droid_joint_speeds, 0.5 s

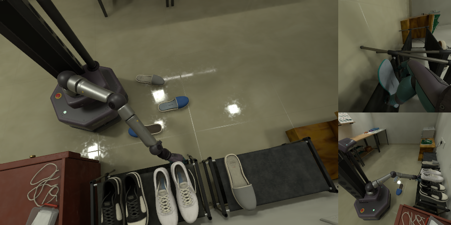R joints -33 89 -38 35 -82 -21 57, 819 313 179, 63 -20 -75, 30 95 0, 54, tips 15 -1 124, 15 94 125, 6 43 74, -10 40 66, -22 39 59. Torso joints 78. Base. Camera 848 262 1308, -33 16 -93, 52 85 -3

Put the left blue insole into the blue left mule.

[0.00, 0.00, -0.01, 0.00, -0.01, 0.00, 0.02, 0.64, 0.000, 0.028, 0.000, -0.001, -0.027, 0.000, 0.000, 0.000, 0.000, 0.000, 0.000, 0.000, 0.000, 0.000, 0.000, 0.000, 0.000, 0.000, 0.000]
